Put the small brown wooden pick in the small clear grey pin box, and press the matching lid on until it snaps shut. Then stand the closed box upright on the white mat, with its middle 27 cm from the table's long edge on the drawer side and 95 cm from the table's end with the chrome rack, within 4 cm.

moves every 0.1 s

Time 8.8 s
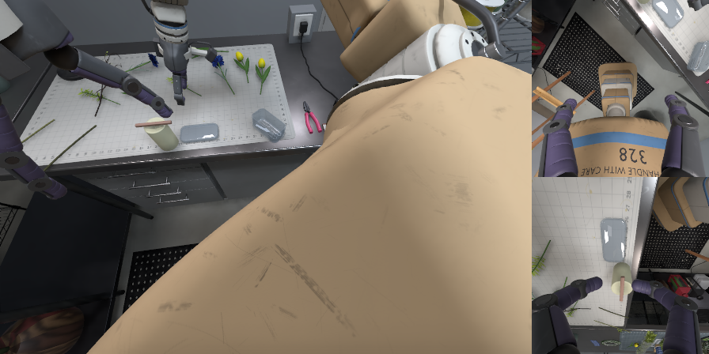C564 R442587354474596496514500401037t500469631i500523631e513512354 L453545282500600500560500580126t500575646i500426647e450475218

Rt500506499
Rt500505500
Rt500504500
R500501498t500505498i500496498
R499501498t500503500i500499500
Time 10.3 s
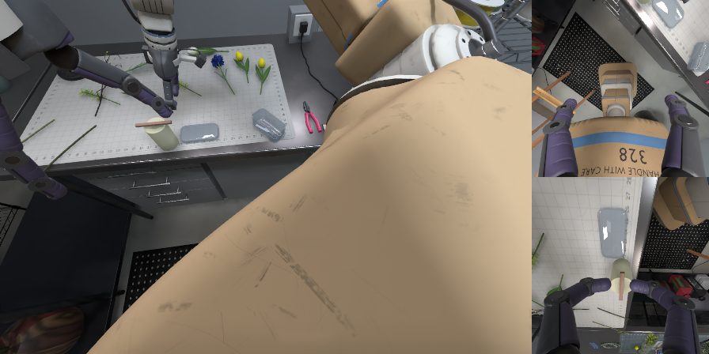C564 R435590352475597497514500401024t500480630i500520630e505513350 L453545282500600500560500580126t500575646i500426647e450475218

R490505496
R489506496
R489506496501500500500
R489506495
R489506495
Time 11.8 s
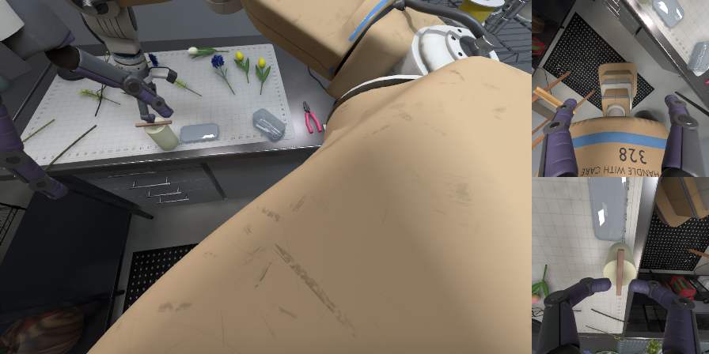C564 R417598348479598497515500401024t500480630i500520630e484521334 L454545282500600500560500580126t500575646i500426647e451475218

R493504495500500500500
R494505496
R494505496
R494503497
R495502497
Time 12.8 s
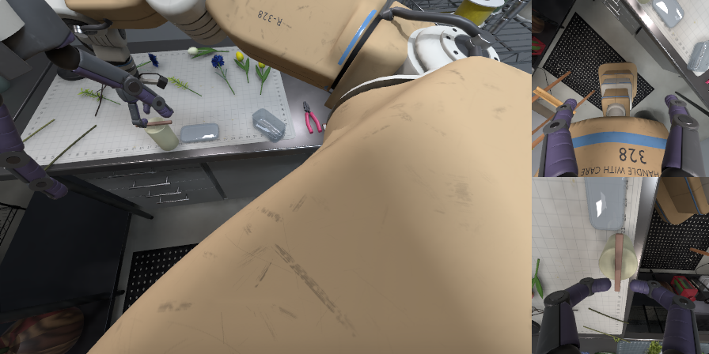C564 R410601346479598497515500401024t500480630i500520630e477527325 L454545282500600500560500580126t500575646i500426647e451475218

R502501499
hold
hold
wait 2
R503500498
R504500498
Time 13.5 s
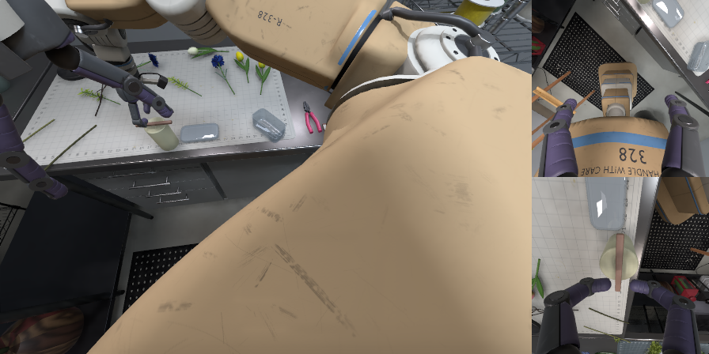C564 R410601347479598497515500401024t500480630i500520630e477527325 L454545282500600500560500580126t500575646i500426647e451475218

hold
hold
hold
R503502498t500501499i500498499
R503504498t500504498i500495498
R503506498t500502499i500498499
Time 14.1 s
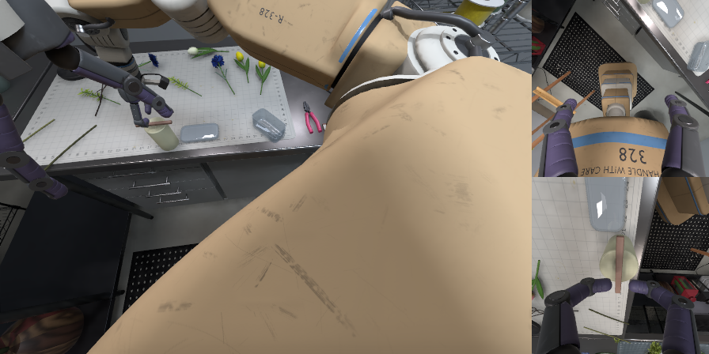C564 R411602347479598497515500401019t500482629i500517629e478527326 L454545282500600500560500580126t500575646i500426647e451475218

R503508499t500503499i500495498
R504509499t500499501i500502501
R504510500
R504510500t500498501
R504509499i500501501
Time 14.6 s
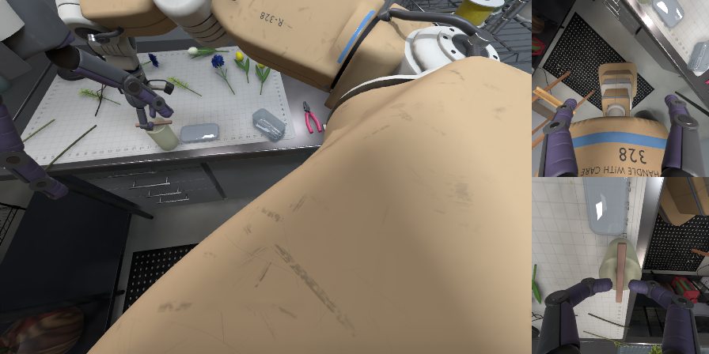C564 R412606347479598497515500401021t500481630i500518630e478529327 L454545282500600500560500580126t500575646i500426647e451475218

R503507498499500500500
hold
R502502498
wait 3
R502501498
hold
R502502498
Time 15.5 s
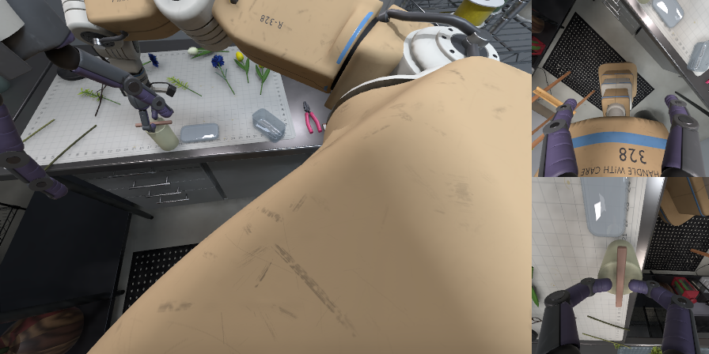C564 R412608347479598496515499401021t500481630i500518630e478530328 L454545282500600500560500580126t500575646i500426647e451475218

R502502498
R502502498
hold
R502502498
hold
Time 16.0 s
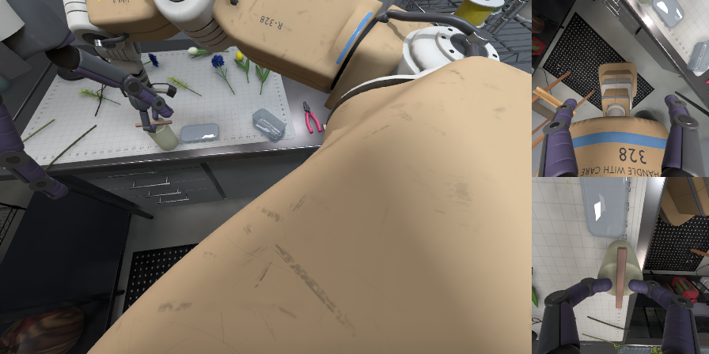C564 R412609347479598496515499401021t500481630i500518630e478531328 L454545282500600500560500580126t500575646i500426647e451475218

R502502498
hold
R502502498
R502502498
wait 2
Rt500505500i500495500
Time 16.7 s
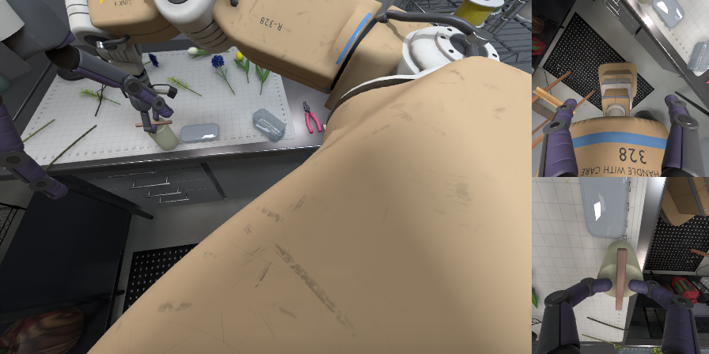C564 R412609348479598496515499401021t500481630i500518630e478531328 L454545282500600500560500580126t500575646i500426647e451475218

hold
hold
Rt500503500i500496500
R501502498i500496501
Rt500497501i500496501
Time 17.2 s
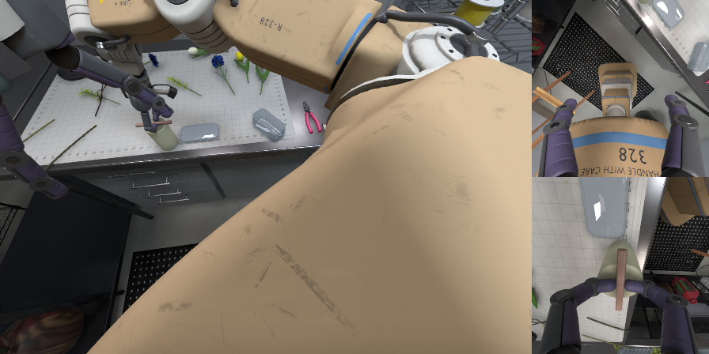C564 R412609348479598496515499401009t500487629i500512630e478531328 L454545282500600500560500580126t500575646i500426647e451475218

R502501498t500498500i500499500
Rt500501499i500498498
Rt500503499i500498498
Rt500504499i500497498
Ri500497499
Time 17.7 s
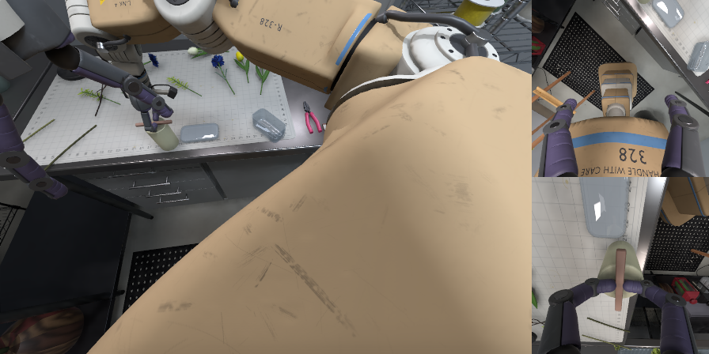C564 R412610348480598496515499401008t500487629i500511629e478531328 L454545282500600500560500580126t500575646i500426647e451475218

hold
Rt500502500
R501501498t500501500i500498499
hold
R502502498
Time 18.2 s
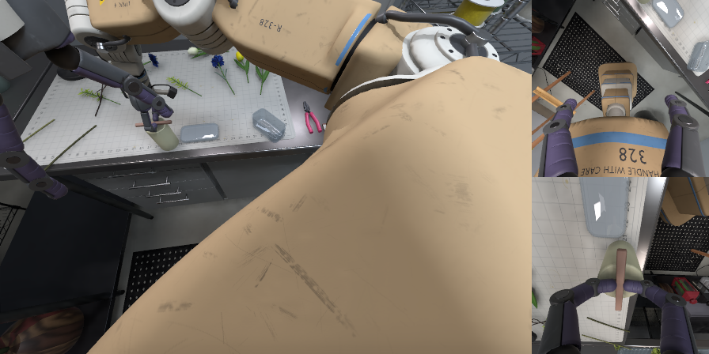C564 R412610348479598496515499401008t500487629i500511630e478532327 L454545282500600500560500580126t500575646i500426647e451475218

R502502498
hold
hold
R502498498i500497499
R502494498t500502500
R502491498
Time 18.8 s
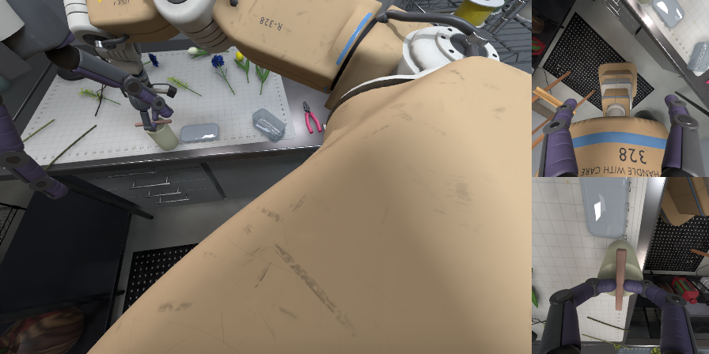C564 R412608348480598496515499401008t500487629i500511630e478531328 L454545282500600500560500580126t500575646i500426647e451475218

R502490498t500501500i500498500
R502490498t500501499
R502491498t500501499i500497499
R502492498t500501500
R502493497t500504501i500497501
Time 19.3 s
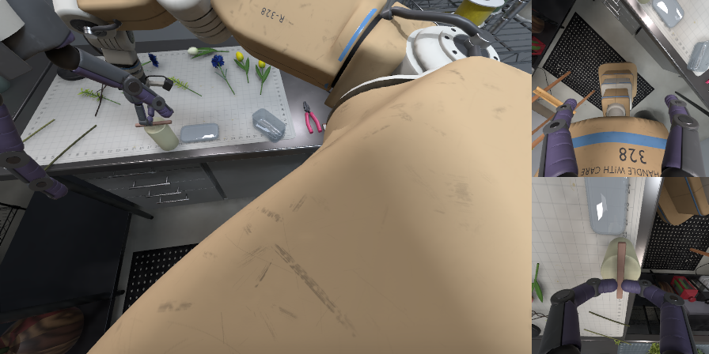C564 R412603348479598496515499401004t500488629i500508629e478527327 L454545282500600500560500580126t500575646i500426647e451475218

R502496497i500497501
Rt500504501i500497502
Rt500504500i500497500
Rt500503500i500499501
Rt500494507i500507507
Rt500471517i500532518
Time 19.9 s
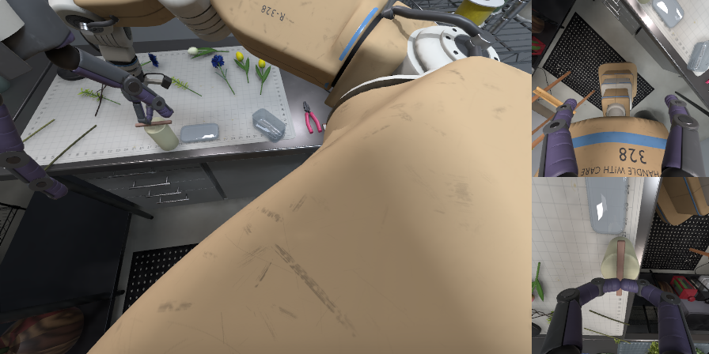C564 R412602347479598496515499401000t500492632i500507633e478527327 L454545282500600500560500580126t500575646i500426647e451475218

Rt500447517i500555516
Rt500443509i500558508
Rt500462500i500538499
Rt500483497i500520496
Rt500492498i500508498
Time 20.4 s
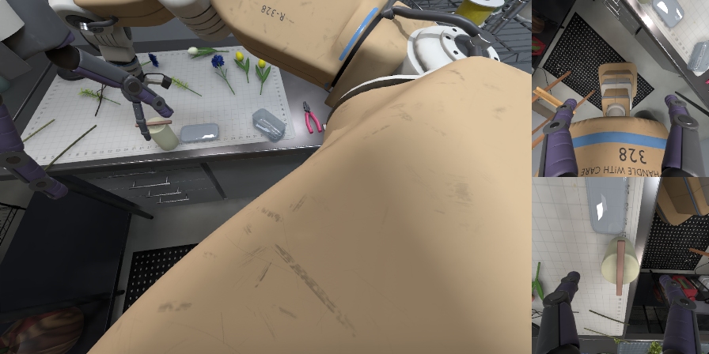C564 R412602347479598496515499401123t500430648i500569648e478527327 L454545282500600500560500580126t500575646i500426647e451475218

Ri500505499
Rt500496499
Rt500508500i500491500
Rt500512500i500488500
Rt500511499i500489499
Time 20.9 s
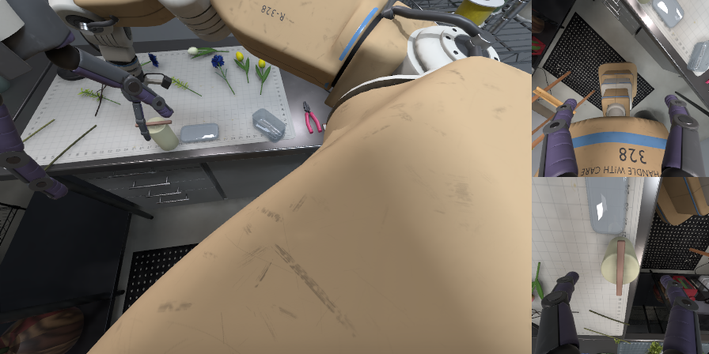C564 R412602347479598496515499401117t500432647i500566647e478527327 L454545282500600500560500580126t500575646i500426647e451475218

Rt500509499i500490499
Rt500506500i500489500
Rt500506500i500488500
Rt500505500i500488500
Rt500507500i500488500
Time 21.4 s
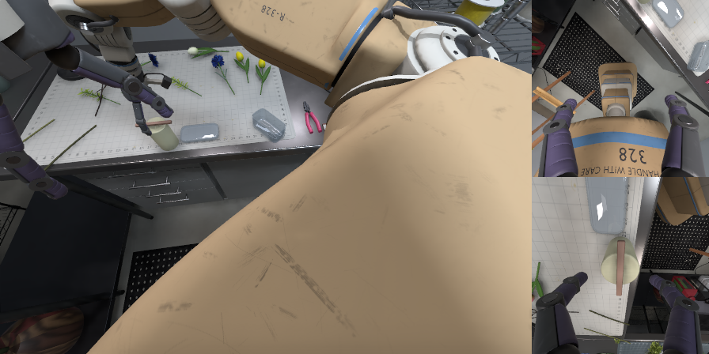C564 R412602347479598496515499401090t500444646i500550647e478527327 L454545282500600500560500580126t500575646i500426647e451475218

Rt500507500i500488500
Rt500508500i500488500
Rt500508500i500488500
Rt500508500i500488500
Rt500508500i500488500
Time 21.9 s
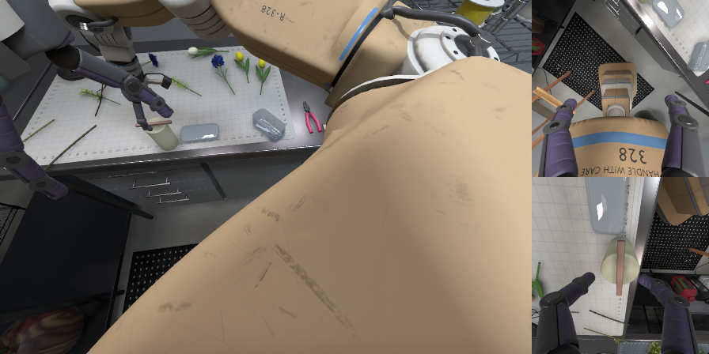C564 R412602347479598496515499401061t500455646i500533647e478527327 L454545282500600500560500580126t500575646i500426647e451475218

Rt500509500i500488500
Rt500511500i500495500
Rt500512500i500495500
Rt500512500
Rt500501499
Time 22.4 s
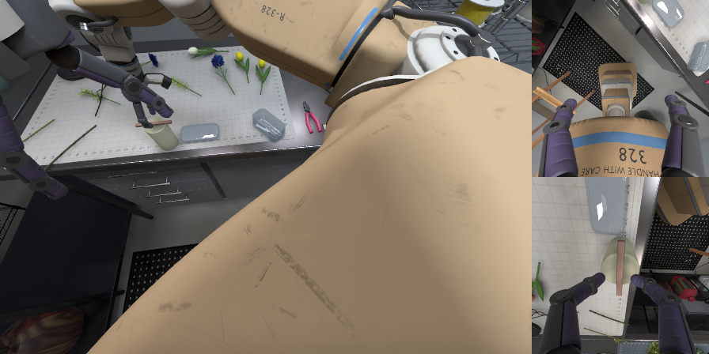C564 R412602347479598496515499401035t500471646i500522647e478527327 L454545282500600500560500580126t500575646i500426647e451475218

Rt500504499i500492498
Rt500503500i500499500
Rt500506500i500496499
Rt500501500i500503501
R503500498t500502500
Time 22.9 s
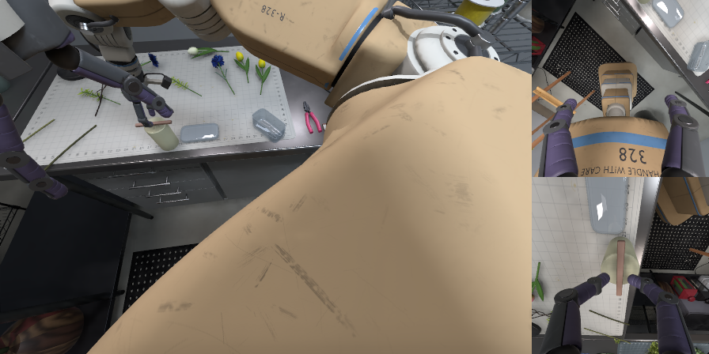C564 R412602347479598496515499401025t500476646i500518646e478527327 L454545282500600500560500580126t500575646i500426647e451475218

Rt500502500
R503501498
R503501498
R504500498500500499500
hold
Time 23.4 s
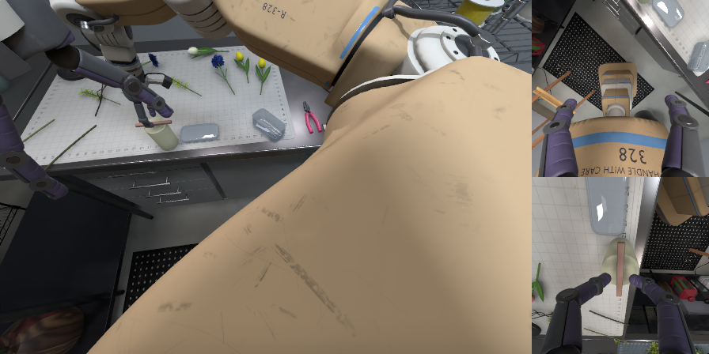C564 R413602348480598496515499401026t500478646i500521647e479526328 L454545282500600500560500580126t500575646i500426647e451475218

R503501497501500499500
R504501498501500499500
R505500498
R505500499500500499500
R506501499500500498500
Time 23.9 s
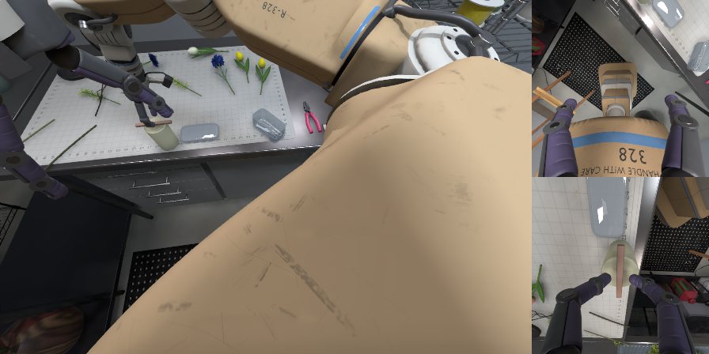C564 R414602348482598497515500401026t500478646i500521647e479526327 L454545282500600500560500580126t500575646i500426647e451475218

R506501498
R505500498500500499500
R505500498501500499500
R505501498501500498500
R506501499
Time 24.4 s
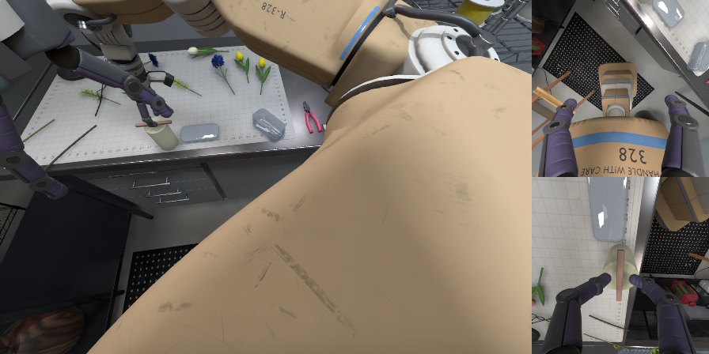C564 R416602348484599498515500401026t500478646i500521647e478526327 L454545282500600500560500580126t500575646i500426647e451475218

R506501498500500498500
R506500498
R506500498500500499500
R506501498501500499500
R506501498501500498500
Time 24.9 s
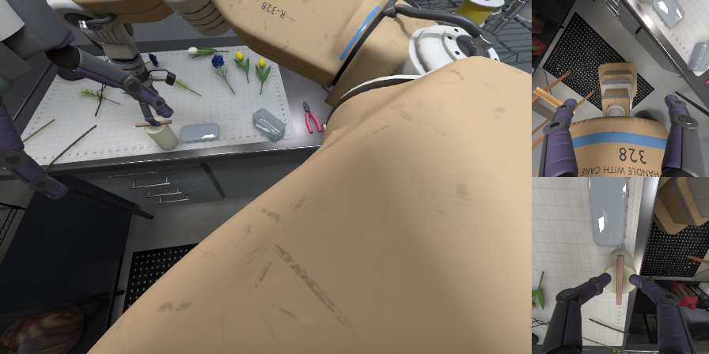C564 R418602348487599498515500401026t500478646i500521647e479525327 L454545282500600500560500580126t500575646i500426647e451475218

R506501498
R506500498500500498500
R506500499
R505500499
R506501498501500499500
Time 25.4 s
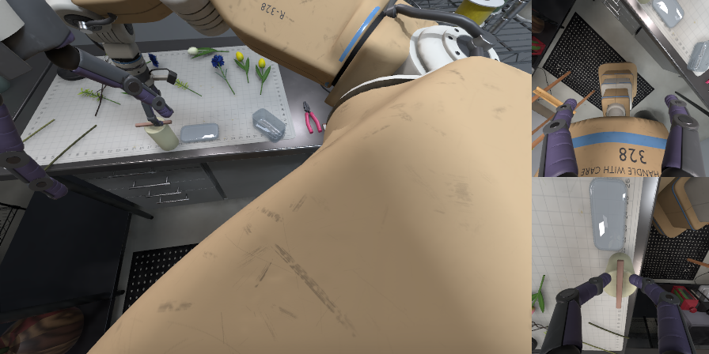C564 R420601349489599498515500401026t500478646i500521647e479525327 L454545282500600500560500580126t500575646i500426647e451475218

R506501498501499498500
R505500498
R504500498500500499500
R504501498
R504501498500500499500
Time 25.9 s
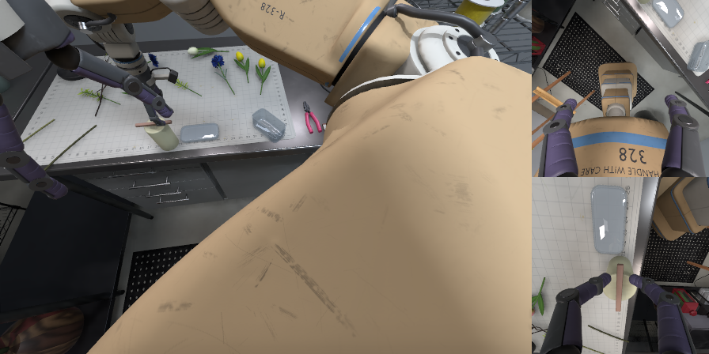C564 R421601349492600499516500401026t500478646i500521647e478525327 L454545282500600500560500580126t500575646i500426647e451475218

R504501498
R504500498
hold
hold
R503501497500500499500
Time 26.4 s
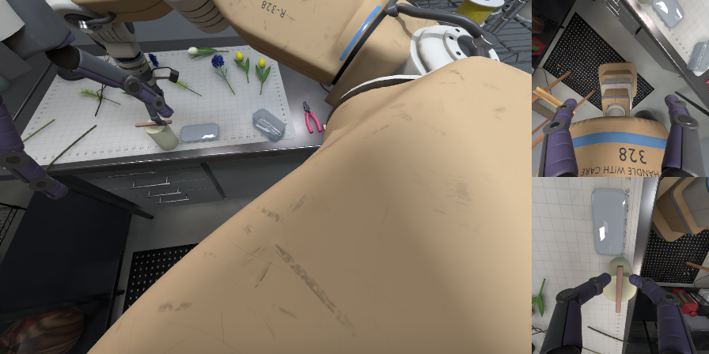C564 R422601349492600499516500401026t500478646i500521647e479524327 L454545282500600500560500580126t500575646i500426647e451475218

hold
hold
hold
R502502498t500501500i500498500
R502503498t500504499i500493498
